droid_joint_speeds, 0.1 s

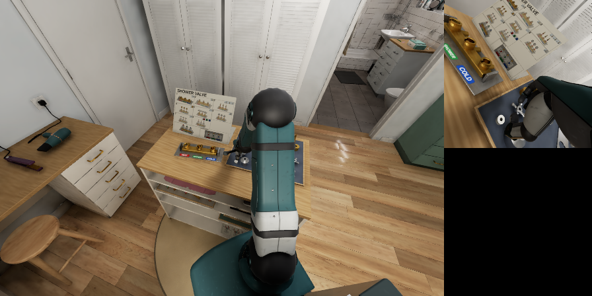R joints 19 34 119 -13 -1, 559 -164 72, 6 -3 -100, 95 -32 6, 16, tips 17 25 106, 17 68 107, 6 43 74. Torso joints 659. Base. Head -21 46. Camera -11 144 774, 66 -25 -71, -37 -93 -1

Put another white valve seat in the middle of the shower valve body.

[0.01, 0.32, 0.00, -0.34, 0.06, 0.84, 0.000, 0.000, 0.000, 0.000, 0.000, 0.000, 0.000, 0.000, 0.000, 0.000, 0.000, 0.000, 0.00, 0.00, 0.00]
